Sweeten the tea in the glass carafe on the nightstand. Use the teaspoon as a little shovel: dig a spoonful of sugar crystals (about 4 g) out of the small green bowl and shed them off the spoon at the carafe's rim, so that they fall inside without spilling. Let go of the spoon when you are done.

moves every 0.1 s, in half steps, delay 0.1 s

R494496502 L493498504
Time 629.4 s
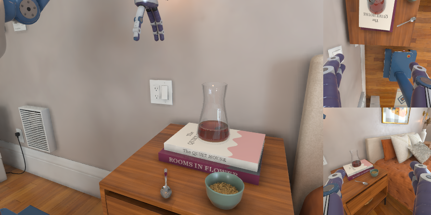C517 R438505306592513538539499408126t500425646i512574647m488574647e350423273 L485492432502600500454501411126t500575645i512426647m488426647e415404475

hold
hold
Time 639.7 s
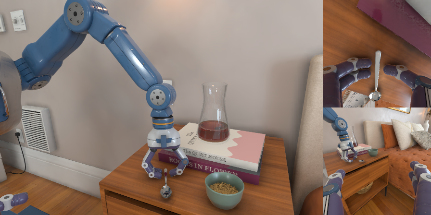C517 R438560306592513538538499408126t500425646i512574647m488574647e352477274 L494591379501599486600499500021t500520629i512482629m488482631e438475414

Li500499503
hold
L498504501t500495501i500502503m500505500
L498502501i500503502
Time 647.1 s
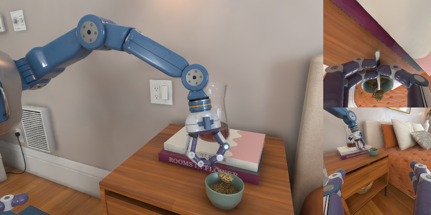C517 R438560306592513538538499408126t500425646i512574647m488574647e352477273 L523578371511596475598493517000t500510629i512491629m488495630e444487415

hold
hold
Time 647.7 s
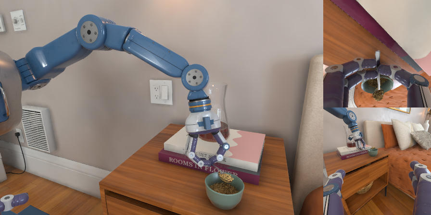C517 R438560305592513538538499408126t500425646i512574647m488574647e352477273 L523577371512596475598492518000t500510629i512491629m488495630e444486415

L493432507505482489500
L493420512505476487500
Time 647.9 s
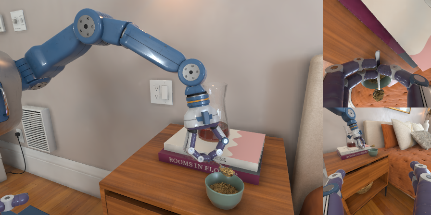C517 R438560305592513538538499408126t500425646i512574647m488574647e352477273 L523574372514596476597490521000t500510629i512491629m488495630e442482415

L492412517505472487500
L491410526505470489500
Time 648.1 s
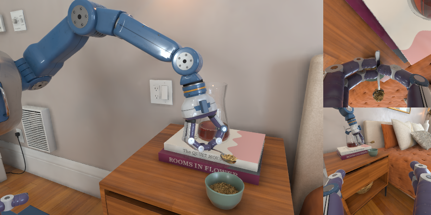C517 R438560305592513538538499408126t500425646i512574647m488574647e352477273 L523564373522596480594484530000t500510629i512491629m488495630e438475415

L490412531504470492500
L488420539504468495500
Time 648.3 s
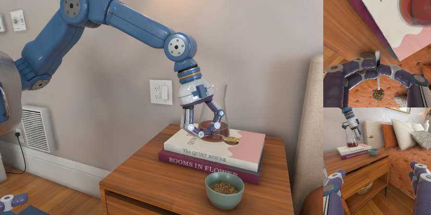C517 R438560305592513538538499408126t500425646i512574647m488574647e352477273 L523557374527595484591481538000t500510629i512491629m488495630e433468417

L489426548502468499500
L489432556501468502500
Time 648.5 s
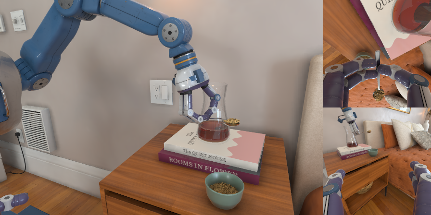C517 R438560305592513538538499408126t500425646i512574647m488574647e352477273 L522546379532594489583477550000t500510629i512491629m488495630e429463419

L488438561501466502500
L486446568503466501500
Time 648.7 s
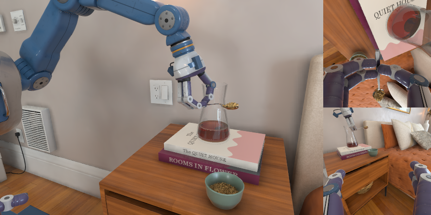C517 R438560305592513538538499408126t500425646i512574647m488574647e352477273 L521538385532594493577478560000t500510629i512491629m488495630e427460422

L485454573503466501500
L484466576501466502500
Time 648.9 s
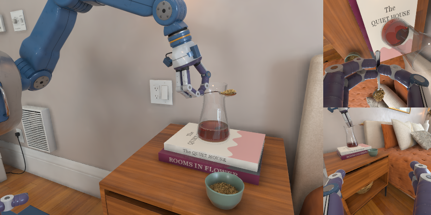C517 R438560305592513538538499408126t500425646i512574647m488574647e352477273 L520533392533594498569478569000t500510629i512491629m488495630e424456426

L485476581501466502500
L486484582503468501500
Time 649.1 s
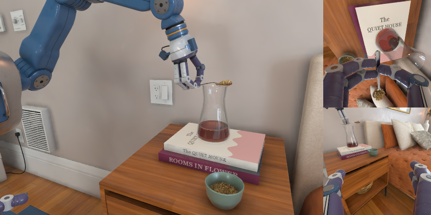C517 R438560305592513538538499408126t500425646i512574647m488574647e352477273 L519529400533594502560478577000t500510629i512491629m488495630e423454431

L486492579503470501500
L487498562501478502500
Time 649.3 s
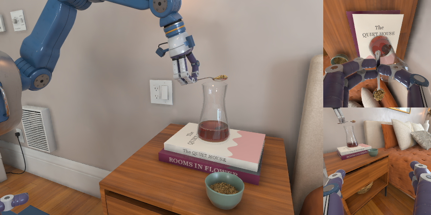C517 R438560306592513538538499408126t500425646i512574647m488574647e352477273 L517527408532595506550478583000t500510629i512491629m488495630e421453437

L491500540501486502500
L495500521503492501500
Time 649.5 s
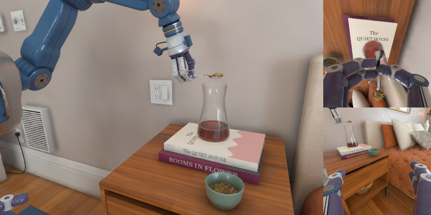C517 R438560306592513538538499408126t500425646i512574647m488574647e352477273 L516527415531595508543478588000t500510629i512491629m488495630e421452441

L496500508
hold
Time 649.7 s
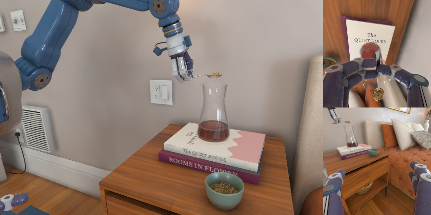C517 R438560306592513538538499408126t500425646i512574647m488574647e352477273 L516527417530595510540478589000t500510629i512491629m488495630e421452443

hold
hold
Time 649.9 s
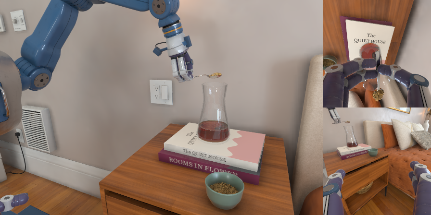C517 R438560305592513538538499408126t500425646i512574647m488574647e352477273 L516527417530595511540477589000t500510629i512491629m488495630e421452443

hold
hold
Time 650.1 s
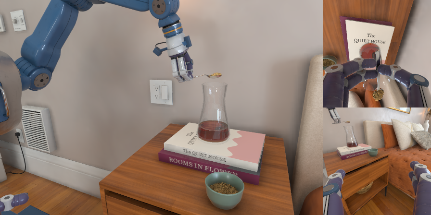C517 R438560306592513538538499408126t500425646i512574647m488574647e352477273 L516527418530595511540477589000t500510629i512491629m488495630e421452442

hold
L496500508506500501500
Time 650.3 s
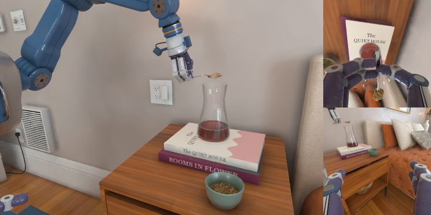C517 R438560305592513538538499408126t500425646i512574647m488574647e352477273 L516527417530595511540477589000t500510629i512491629m488495630e421452442

L496502512512500504500
L497502509522500507500
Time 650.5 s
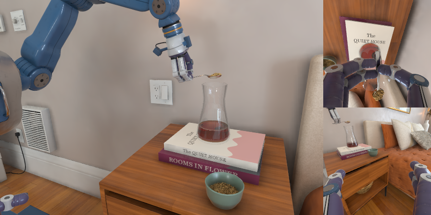C517 R438560306592513538538499408126t500425646i512574647m488574647e352477273 L516527418530595511540477589000t500510629i512491629m488495630e421453442

L497498507530500509500
L496496505535500505500
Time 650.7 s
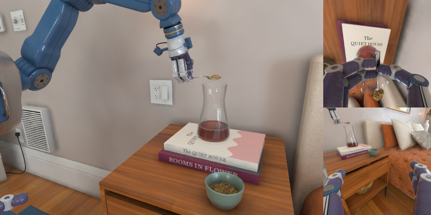C517 R438560306592513538538499408126t500425646i512574647m488574647e352477273 L516527419528594516541473587000t500510629i512491629m488495630e422453439

L497496502536502502500
L498494504534504501500
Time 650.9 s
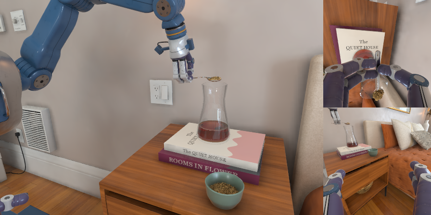C517 R438560305592513538538499408126t500425646i512574647m488574647e352477273 L516527420525592531542461582000t500510629i512491629m488495630e424455433

L498494504534504501500
L498496504536504502500
